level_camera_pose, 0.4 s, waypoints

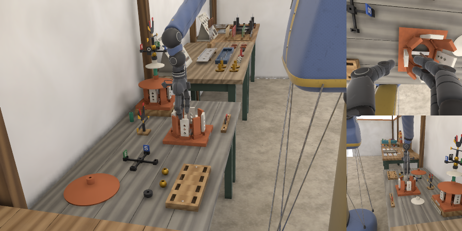R 4 614 1539, 3 100 4, 27 -5 96, 45, tips 0 -35 176, 15 33 178, -15 33 178. Base. Camera 784, -2 38 93, 100 6 0
R501653635503600504527495596045t500500500i500500500m500500500 B500500500

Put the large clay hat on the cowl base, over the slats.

R471654607513599496557496582048t500498500i500501500m500502500
